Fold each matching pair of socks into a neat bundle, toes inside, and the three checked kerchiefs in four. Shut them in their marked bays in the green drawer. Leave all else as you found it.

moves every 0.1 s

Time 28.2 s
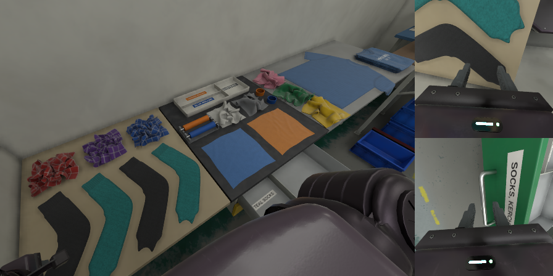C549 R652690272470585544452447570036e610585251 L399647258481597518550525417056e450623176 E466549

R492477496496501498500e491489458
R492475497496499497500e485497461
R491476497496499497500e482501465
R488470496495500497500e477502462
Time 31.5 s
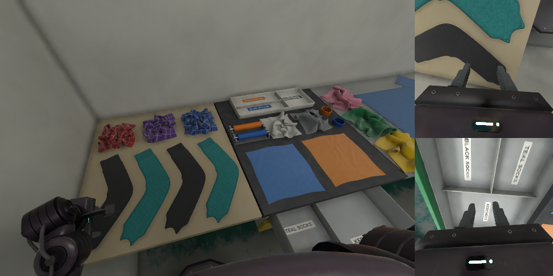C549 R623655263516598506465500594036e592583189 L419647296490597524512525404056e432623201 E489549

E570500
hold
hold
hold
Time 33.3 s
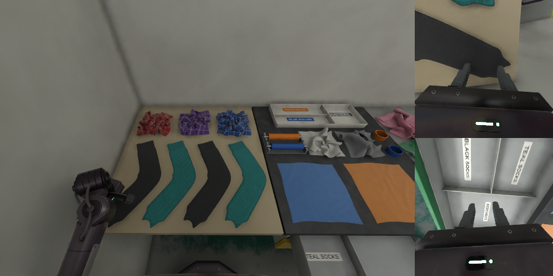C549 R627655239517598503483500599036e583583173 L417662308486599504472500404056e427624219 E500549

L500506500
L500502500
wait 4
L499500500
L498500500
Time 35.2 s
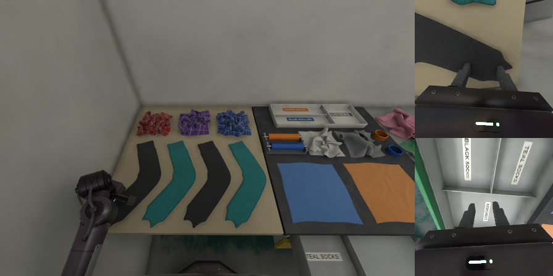C549 R627655239517598503483500599036e583583172 L417665308486599504472500404056e428624218 E500549

hold
L499501500
hold
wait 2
L500501499
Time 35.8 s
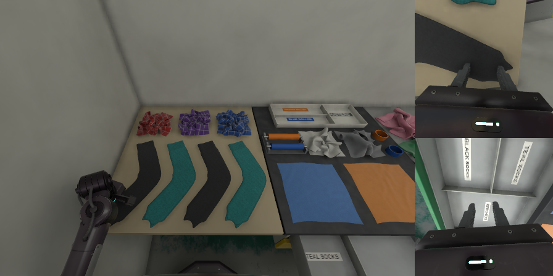C549 R627655239517598503483500599036e583583172 L417666308486599504472500404056e429624218 E500549

hold
hold
L499500500
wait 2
L500501499
L500502499
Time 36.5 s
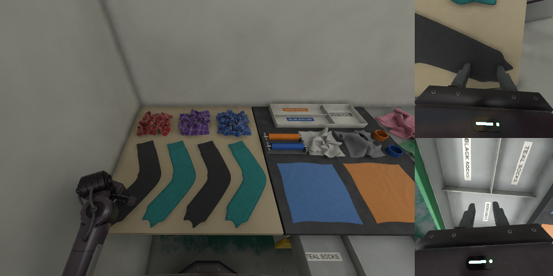C549 R627655239517598503483500599036e583583172 L417666308486599504472500404056e429624218 E500549

hold
hold
L499501500500500500497
hold
hold
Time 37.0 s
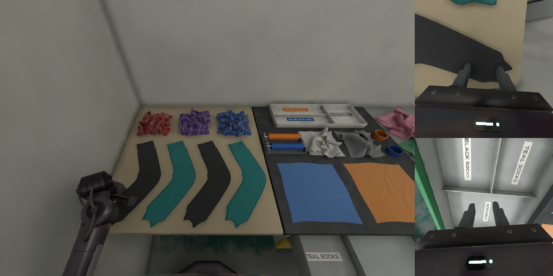C549 R627655240517598503483500599036e583583173 L417666308486599504472500404053e429624218 E500549

L499501500500500500497
hold
L500501499500500500497
hold
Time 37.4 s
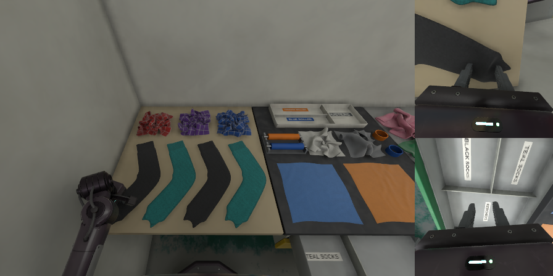C549 R627655239517598503483500599036e583583173 L417666308486599504472500404047e429624218 E500549

L499501499500500500497
hold
L499501499500500500497
hold
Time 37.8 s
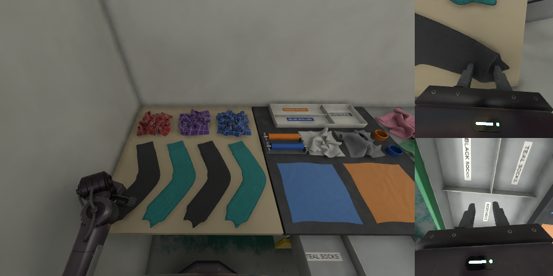C549 R627655240517598503483500599036e583583173 L417666308486599505472501404042e429624218 E500549

L499501500499500500497
hold
L499501499500500500497
hold
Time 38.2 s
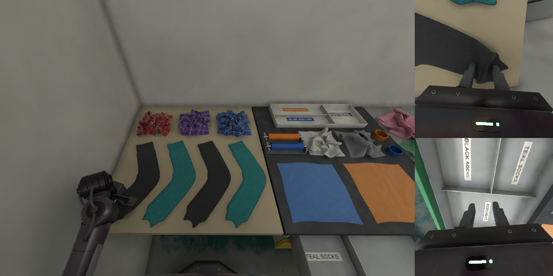C549 R627655239517598503483500599036e583583173 L417666308486599504472500404036e429624218 E500549

L499501499500500500497
hold
L499501499500500500497
hold
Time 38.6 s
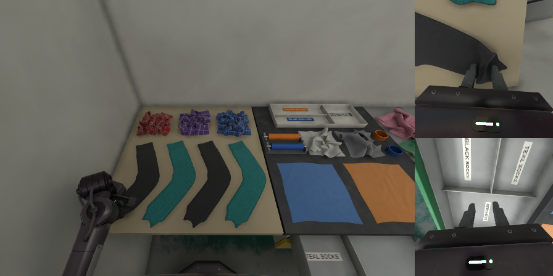C549 R627655239517598503483500599036e583583173 L417666308486599504472500404030e429624218 E500549

L499501500500500500497
hold
L500501499500500500497
hold
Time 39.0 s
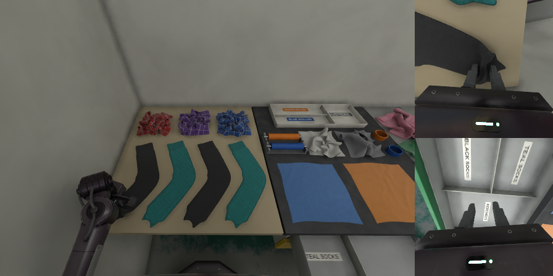C549 R627655240517598503483500599036e583583173 L417666308486599504472500404025e429624218 E500549

L499501499500500500497
hold
L499501500499500499497
hold
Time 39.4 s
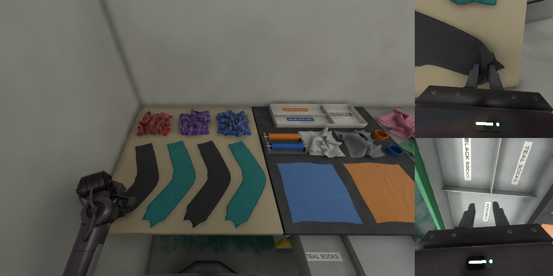C549 R627655240517598503483500599036e583583173 L417666308487599504472500404019e429624218 E500549

L499501500500500500497
hold
L499501499500500500497
hold
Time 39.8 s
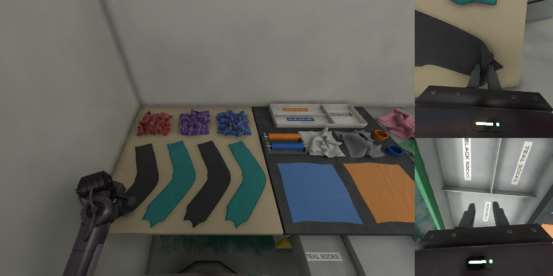C549 R627655240517598503483500599036e583583173 L417666308487599504472500404014e429624218 E500549

L500501499500500500497
hold
L499501499500500500497
hold
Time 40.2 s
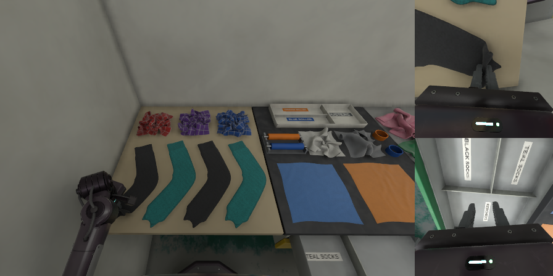C549 R627655240517598503483500599036e583583173 L417666308487599504472500404007e429624218 E500549

L499501499500500500497
hold
hold
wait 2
L503487511504500499500
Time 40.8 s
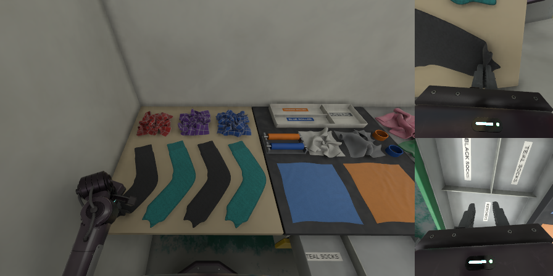C549 R627655240517598503483500599036e583583173 L417666308487599505472501404004e429624218 E500549

L506472521509500497500
L507466526511500497500
L507467525511500497500
L507467525511500497500
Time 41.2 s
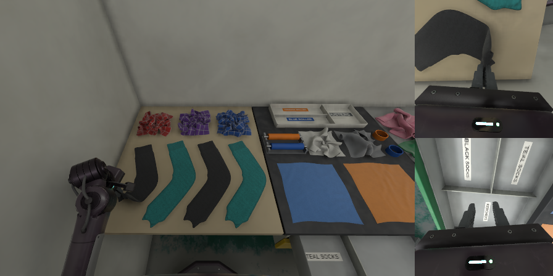C549 R627655239517598503483500599036e583583172 L421651320491597521473518405004e432626224 E500549

L506466525511500497500
L506468526511500497500
L507470526510500497500
L508470527509500497500
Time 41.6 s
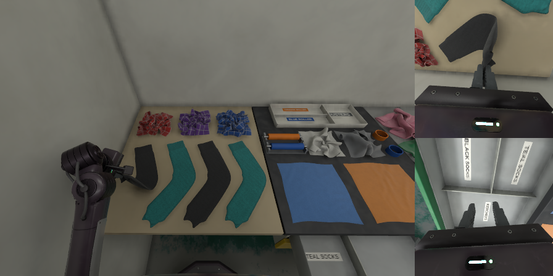C549 R627655239517598503483500599036e583583172 L424637331496593535474533409004e435627233 E500549

L507470527509500498500
L507471526509500498500
L507471526509500497500
L507470526509500497500
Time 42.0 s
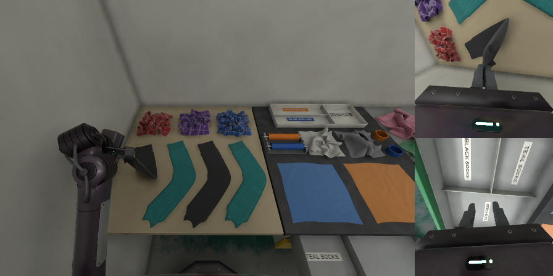C549 R627655239517598503483500599036e583583172 L427625343499588547476546414004e437627244 E500549

L507470526509500497500
L507470526510500497500
L507470526510500498500
L506469524509500498500
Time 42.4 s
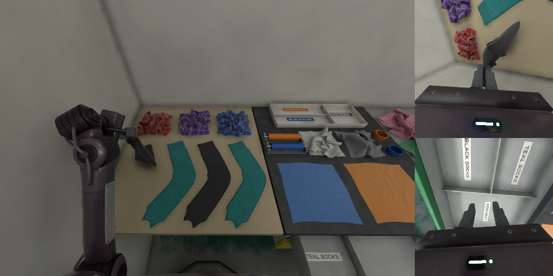C549 R627655239517598503483500599036e583583172 L431612355502581559477558421004e441625256 E500549

L506468522509500497500
L506468522509500497500
L506468522509500498500
L506467522510500498500
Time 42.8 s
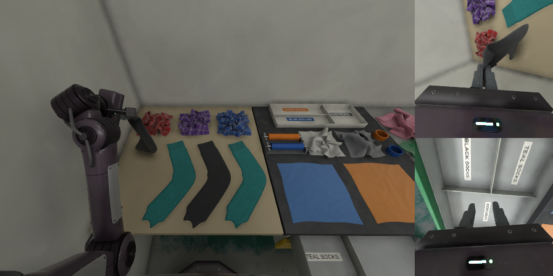C549 R627655239517598503483500599036e583583172 L434597365505572569480568430004e444622266 E500549

L506468522510500497500
L505467521509500497500
L505467521509500497500
L505467521510500498500
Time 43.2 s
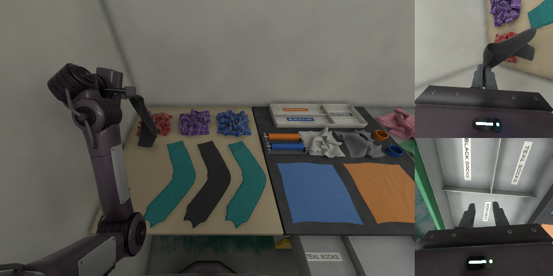C549 R627655239517598503483500599036e582583172 L437583375508562578483578440004e450616276 E500549

L505470520509500498500
L503481512
L500493503502500499500
hold
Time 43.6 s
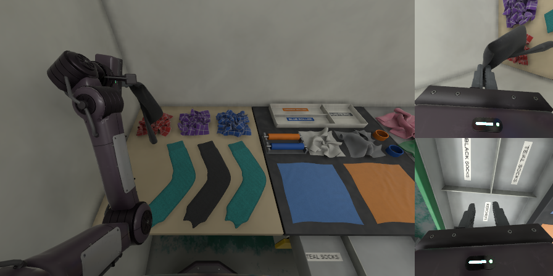C549 R627655239517598503483500599036e582583172 L438577380509557582484582445004e453612281 E500549

hold
hold
hold
L499500498
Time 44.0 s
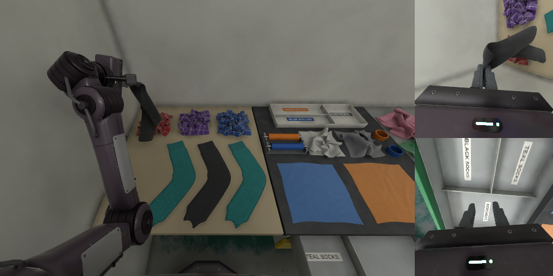C549 R627655239517598503483500599036e582583172 L438577380509557582484582445004e454613281 E500549

L498500498
hold
hold
hold
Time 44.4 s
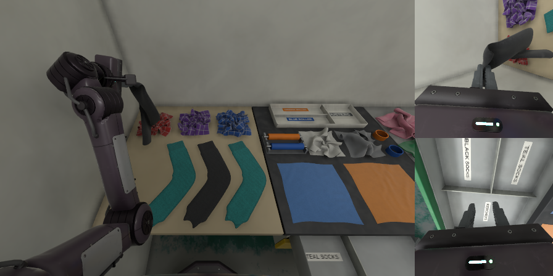C549 R627655239517598503483500599036e582583172 L438577380509557582484582445004e454613281 E500549

hold
hold
hold
hold
